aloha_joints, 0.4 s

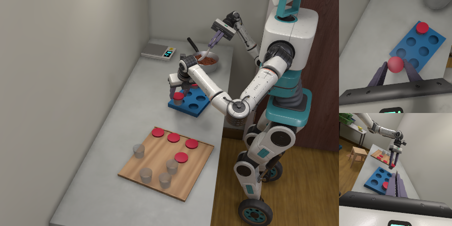R joints 16 4 6 122 -100 96 115, 414 -39 224, 18 95 -24, 91 -7 40, 3. L joints 35 67 -27 113 -97 82 -16, 464 303 111, 28 -31 -91, -76 -65 -1, 57. Torso joints 360. Base. Camera -12 1566 1091, 30 -72 -63, -92 -39 1
[0.610, 1.173, -0.476, 1.967, -1.699, 1.433, -0.286, 0.45, 0.286, 0.077, 0.111, 2.133, -1.745, 1.682, 2.001, 0.03, 0.360, 0.000, 0.000, 0.000]

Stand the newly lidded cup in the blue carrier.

[0.692, 1.013, -0.584, 2.140, -2.045, 1.552, 0.455, 0.43, 0.286, 0.077, 0.111, 2.133, -1.745, 1.681, 2.002, 0.00, 0.360, 0.000, 0.000, 0.000]
